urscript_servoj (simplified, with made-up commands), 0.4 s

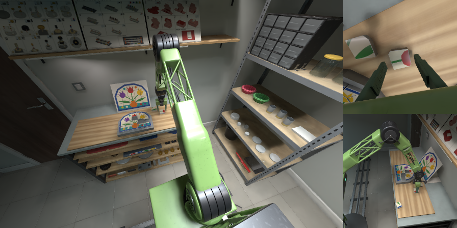R joints 3 54 102 0 24 8, 877 -44 925, 0 0 -100, -19 -98 0, 70. Torso joints 816. Base. Camera 17 167 1740, 67 -24 -70, -34 -94 0
servoj([0.0534, 0.9389, 1.7733, -0.0039, 0.4275, 0.1431])
rq_move(84)
set_torso([0.816])
set_base([0.000, 0.000, 0.0000])

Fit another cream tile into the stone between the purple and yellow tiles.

servoj([0.0547, 0.9531, 1.7706, -0.0039, 0.4160, 0.1417])
rq_move(105)
set_base([0.000, 0.000, 0.0001])
